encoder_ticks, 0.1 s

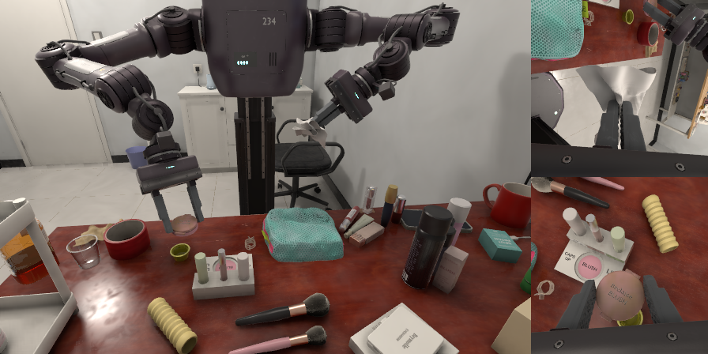R joints 58 61 -73 113 -51 -26 -84, 523 -174 118, 47 26 -84, 49 -87 1, 51. L joints 100 82 -103 132 -45 29 -30, 366 117 259, 0 -77 -64, 0 -64 77, 3. Torso joints 712. Base. Camera 960 -52 428, -89 8 -45, 9 100 -1
2711,2739,1221,3329,1463,1753,1093,51,3182,2979,874,3546,1540,2375,1707,3,712,0,0,2048

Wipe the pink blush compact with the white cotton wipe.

2729,2719,1226,3392,1408,1773,1087,41,3182,2979,874,3547,1540,2374,1707,6,712,0,0,2048
